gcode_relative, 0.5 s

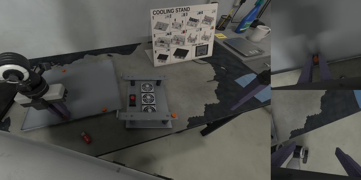R 392 -295 168, 0 0 -100, 0 -100 0, 128. L 279 369 21, 0 0 -100, 42 -91 0, 17. Base. Head 15 52. Camera 143 19 468, 60 16 -78, 25 -97 0

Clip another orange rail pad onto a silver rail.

T2 G91 G1 X25.8 Y-34.6 Z79.3 A0.3 B0.1 C-1.1 S0.0
